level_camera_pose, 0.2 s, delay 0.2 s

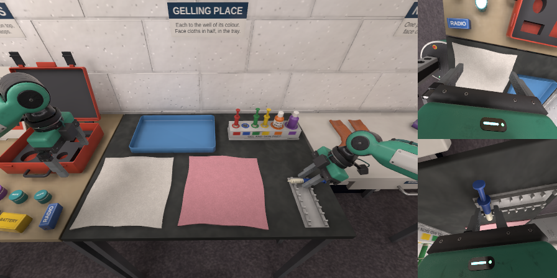R 332 559 370, -50 87 -1, 1 0 -100, 30. L -393 420 359, 0 100 0, -1 0 100, 110. Base. Head 0 44. Camera 1386, 0 70 72, 100 0 0
R583640343450587499501500400030 L402605340500600500499500600110 B500500500 E500500

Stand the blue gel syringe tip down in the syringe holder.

R583640343450587500501500400020 L402605340501600500499500600110
